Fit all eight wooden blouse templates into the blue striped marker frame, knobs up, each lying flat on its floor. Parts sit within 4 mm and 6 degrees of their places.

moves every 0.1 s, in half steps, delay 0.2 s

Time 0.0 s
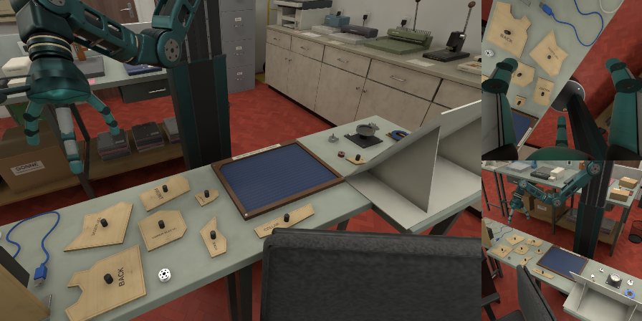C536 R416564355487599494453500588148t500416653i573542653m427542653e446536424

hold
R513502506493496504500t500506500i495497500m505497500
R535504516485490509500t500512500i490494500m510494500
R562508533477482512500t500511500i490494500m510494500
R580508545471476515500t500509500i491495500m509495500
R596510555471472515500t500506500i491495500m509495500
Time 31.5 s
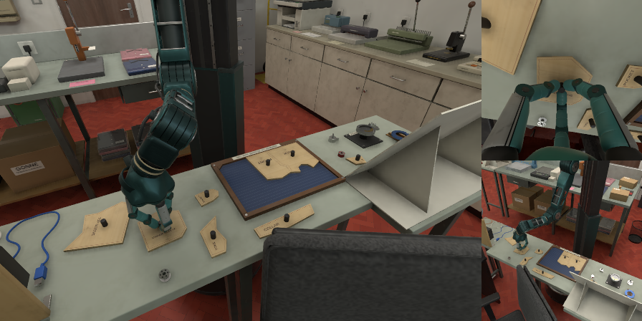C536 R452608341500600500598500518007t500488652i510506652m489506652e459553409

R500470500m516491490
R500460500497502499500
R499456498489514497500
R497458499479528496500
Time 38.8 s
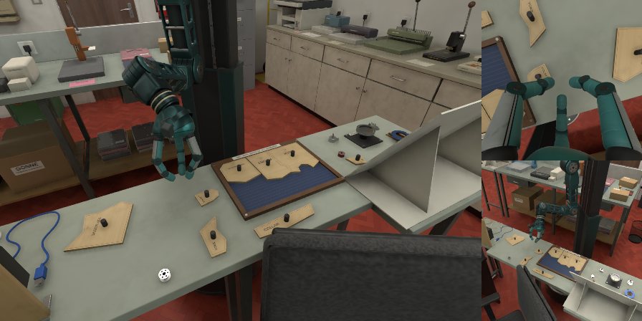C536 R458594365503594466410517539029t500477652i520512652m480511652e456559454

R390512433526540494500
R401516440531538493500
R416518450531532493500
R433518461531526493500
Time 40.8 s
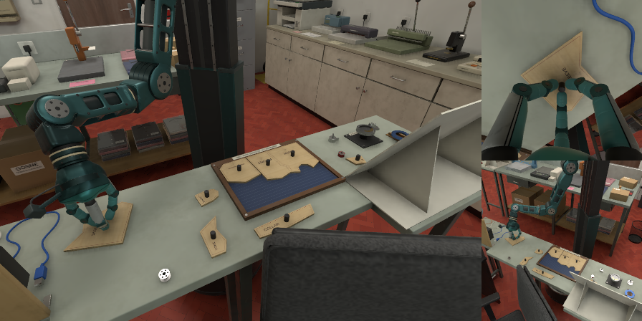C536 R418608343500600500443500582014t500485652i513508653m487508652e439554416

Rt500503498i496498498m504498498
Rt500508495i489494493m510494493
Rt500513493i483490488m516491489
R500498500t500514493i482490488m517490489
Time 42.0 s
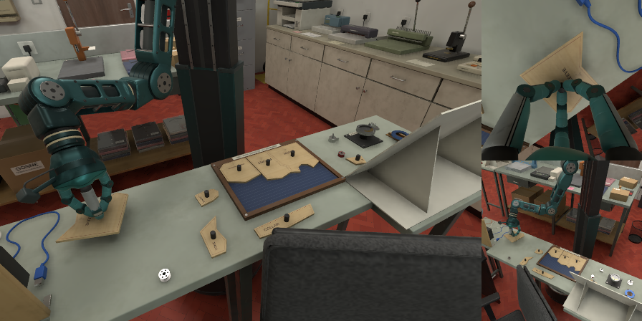C536 R418599343497600495436502577006t500489652i510506652m490506652e439554416

R501470502475434524500
R502478499478434525500
R500486496484434528500
R498490492488434530500
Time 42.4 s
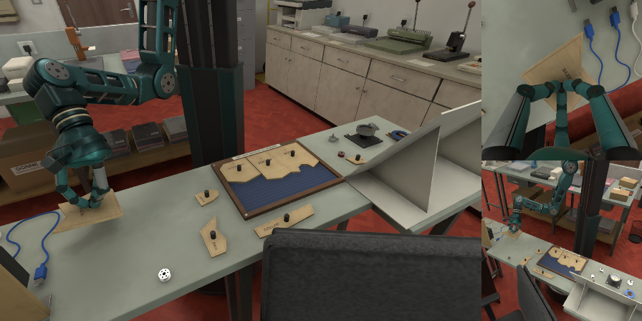C536 R418591343488595473409500542006t500489652i510506652m490506652e440556420

R498494489492434533500
R497498488494436536500
R495500484494438541500
R494502482493440544500
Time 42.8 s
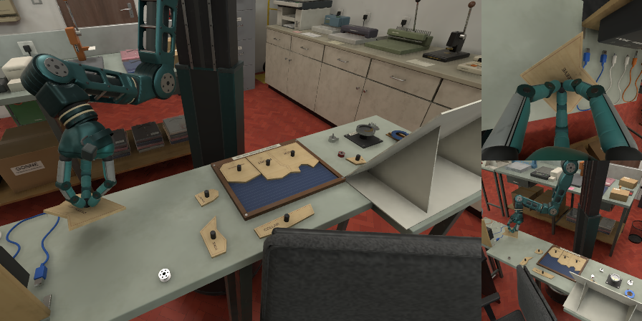C536 R418589341483589458402480496006t500489652i510506652m490506652e440556420

R494500482494442545500
R494498482495444547500
R493494484498444548500
R491494489500442547500
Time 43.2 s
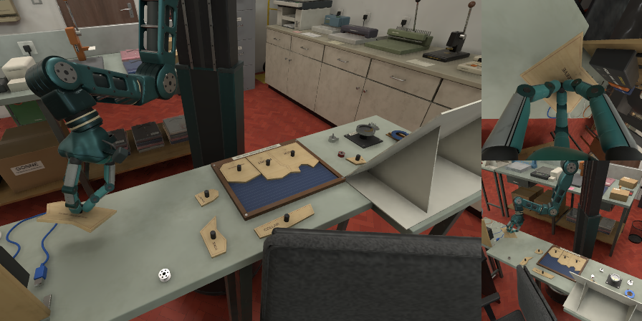C536 R416589337477580445424450459006t500489652i510506652m490506652e441555418

R494498494506440545500
R497502499512440544500
R501506506517440541500
R506510510520440537500
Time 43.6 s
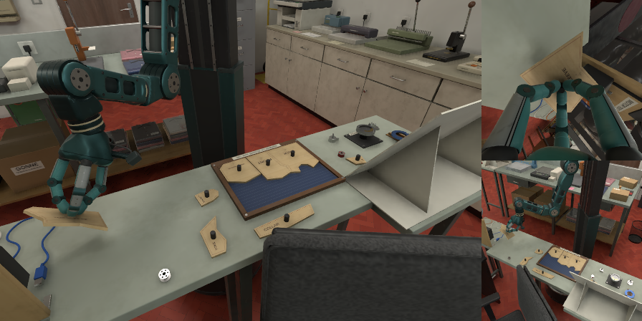C536 R415589335477574436467433434006t500489652i510506652m490506652e443556418

R516510516521440536500
R527506519523440535500
R539500523524438532500
R550498526523438531500
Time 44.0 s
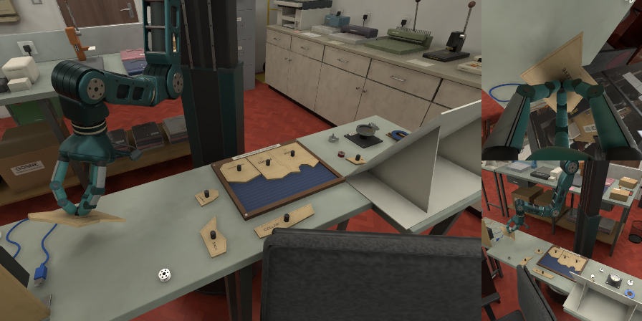C536 R418590338485578440524444421006t500489652i510506652m490506652e447556419

R564494529523436531500
R577490531522434529500
R592488534521434527500
R602488535517434525500
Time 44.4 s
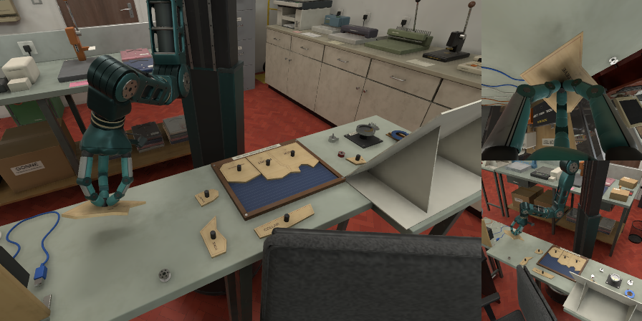C536 R429590343492585447564463432006t500489652i510506652m490506652e450557423

R609490535513432522500
R616492535512430521500
R621496535511430519500
R623500534510428517500
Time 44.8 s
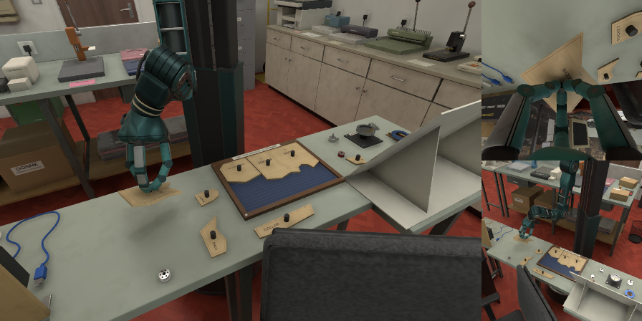C536 R451588351500590456594484469006t500489652i510506652m490506652e455559429

R622504532511428514500
R622510532513428513500
R617516528518430515500
R610522528522432517500
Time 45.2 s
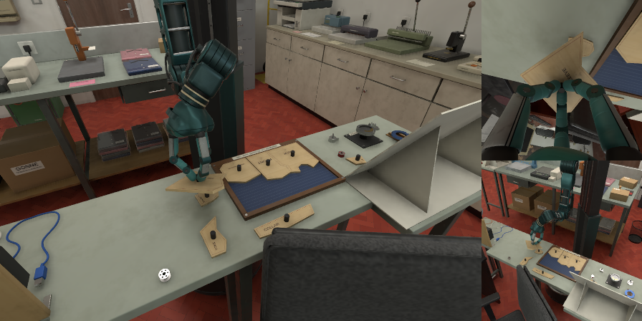C536 R477588358508594466598498519006t500489652i510506652m490506652e458559434

R599526522525436518500
R589532521527442519500
R573534517526452517500
R554536512523464514500
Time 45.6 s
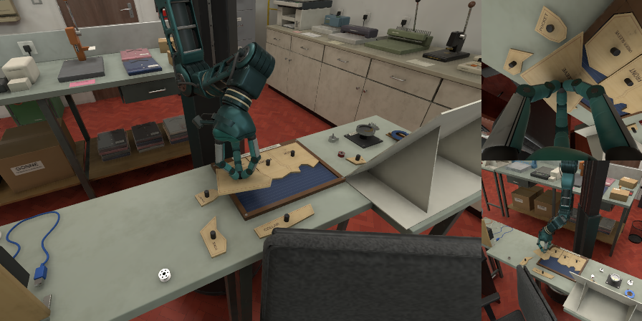C536 R499593364507599486578504563006t500489652i510506652m490506652e465558430

R528536509514480508500
R509534504505492501500
R500526500
R497516499
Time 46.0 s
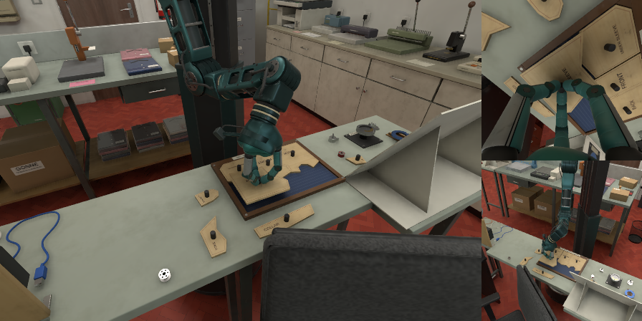C536 R508601367499600500562501578006t500489652i510506652m490506652e472555425

R498508501
hold
hold
hold
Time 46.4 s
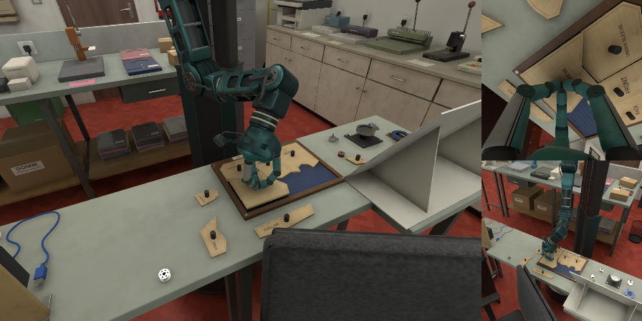C536 R508604367500600500562500579006t500489652i510506652m490506652e472556426

hold
R499502498498498501500
R500506500
R500510500501498502500
R500510500
R499508498
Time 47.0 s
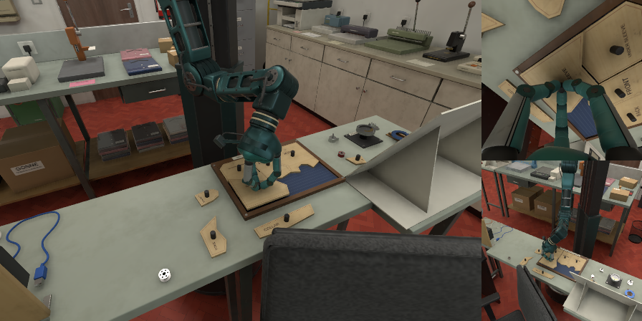C536 R508604367499600500561501579006t500489652i510506652m490506652e472556426

R500508500
R500506500
hold
hold
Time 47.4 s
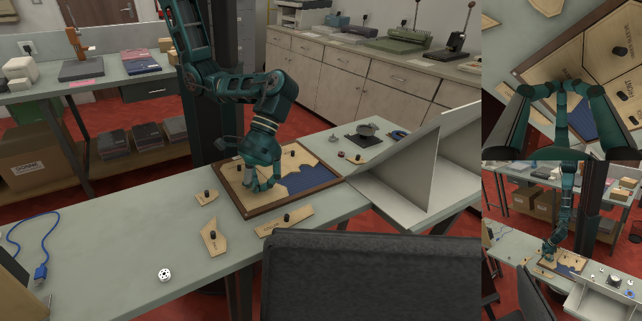C536 R508607367499600500561501579006t500489652i510506652m490506652e472556426

R500500500
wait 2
R500502500t500507497i491495495m508495496
Rt500501500i499500500m501500500
Rt500499500i501500500m499500500
Rt500498500i501501500m499501500
Rt500498499i501501499m498501499
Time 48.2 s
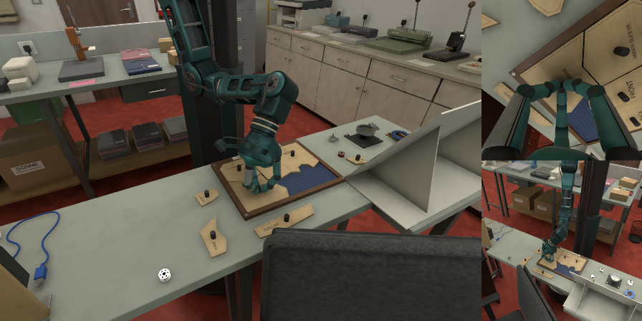C536 R508607367499600500561501579008t500488653i511506653m489506653e472556426

R500496500t500497499i502501499m498501499
R500482500t500492500i509505500m493504500
R498468497497500499500t500492500
R486464480490506494500m494503501
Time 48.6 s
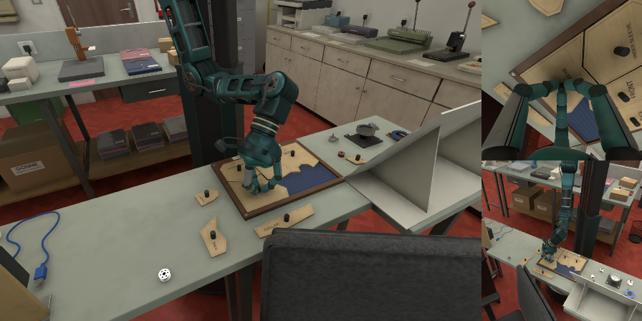C536 R508607367499600500561501579012t500485652i512507652m487507652e472556426

R469468460484514489500t500497500i502501500
R455474443481522488500
R446480432482526490500
R441488421489526493500
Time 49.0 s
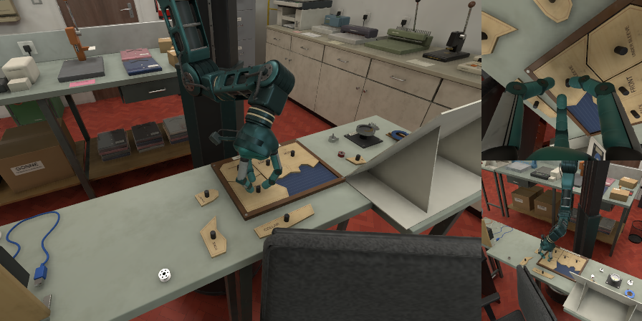C536 R505600363503600494564503576029t500477652i520512653m481511652e470556426

R439496417495526496500
R440504422505526501500
R444510429515524505500
R453514440521520508500
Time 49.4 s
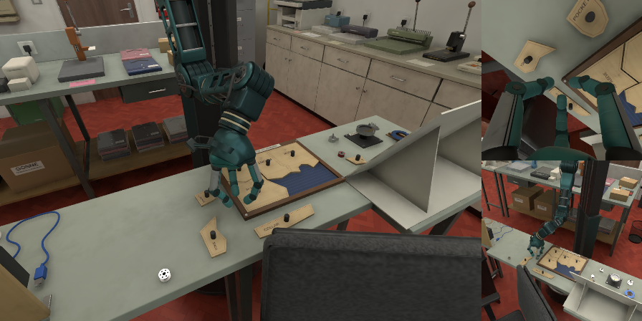C536 R493597347506599485578505563030t500477652i520511652m480511653e468555420

R461518454521514508500
R476520475514508503500
R491518493
R501510502
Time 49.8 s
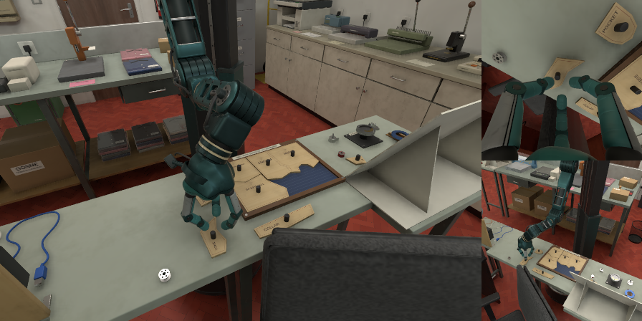C536 R483601334501600498586501551030t500477652i520511652m480511653e470548405

R501504502
hold
hold
R500510500501500502500t500504500i496497500m504497500
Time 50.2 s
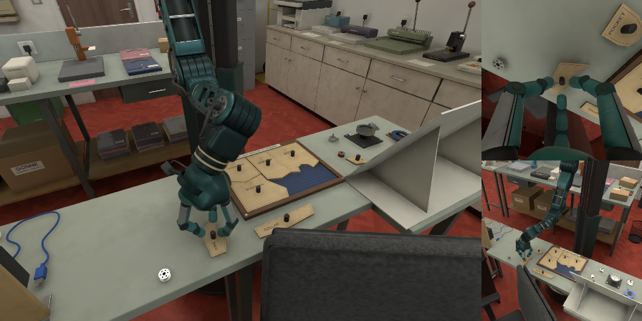C536 R482603333501600500587500550030t500477652i520511652m480511653e470547403

R501518502
R501522502t500504500i496497500m505497500
R500520500t500504500i495497500m505497500
R500516500t500504500m505497500
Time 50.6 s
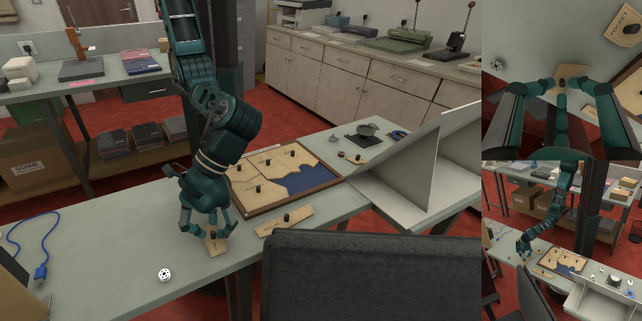C536 R482605333500600500587500550024t500480652i517510653m483510653e471547403

R500508500t500504501i495497500m505497500
R500504500t500504501i495497500m505497500
Rt500505500i495497500m505497500
Ri499499499m501499499
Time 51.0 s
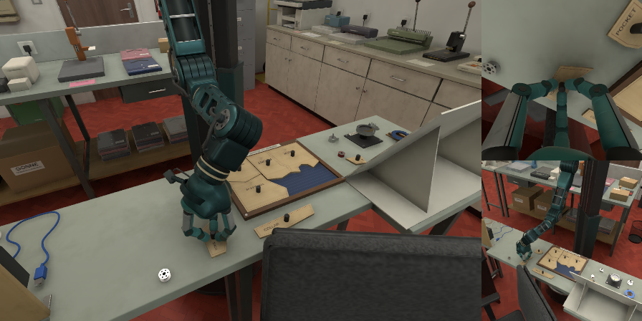C536 R482608333500600500587500550013t500484652i512507653m488507653e471547402

Rt500506497i492496495m508496495
Rt500511494i486492491m514492491
Rt500515491i481489487m519489487
R500498500t500514492i482490488
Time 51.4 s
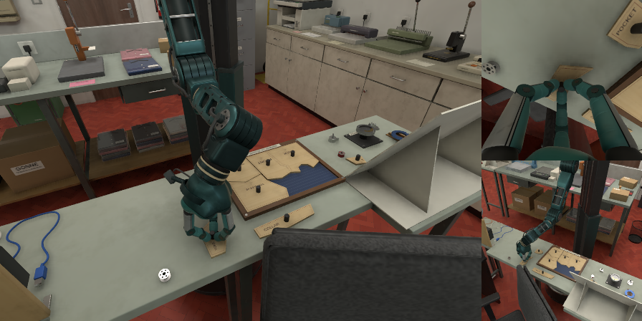C536 R482608334500600500587500550008t500487653i511506653m490506653e471547403

R500490500m518490488
R500480500
R500470500
R501460502497498499500
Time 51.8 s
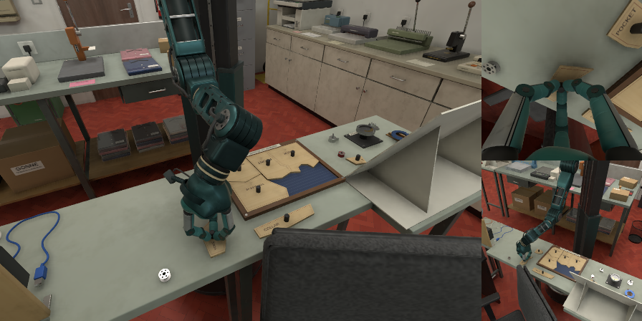C536 R482608333500600500587500550006t500487652i510506652m491505652e471547403

R513456511487488498500
R528458523476476495500
R540460536469462495500
R549462548465452495500
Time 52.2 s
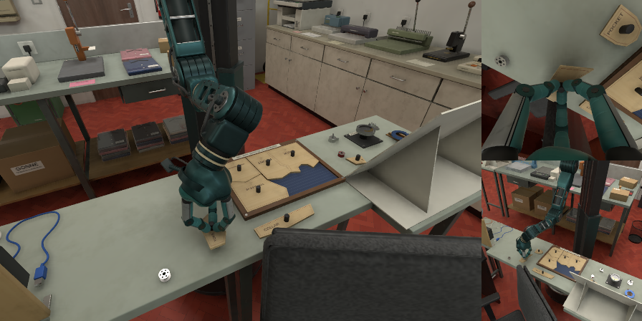C536 R483600334501600496585501553006t500487652i510506652m491505652e470549405

R557470557466444494500
R563476563469438495500
R570484567477434500500
R574490570484432505500
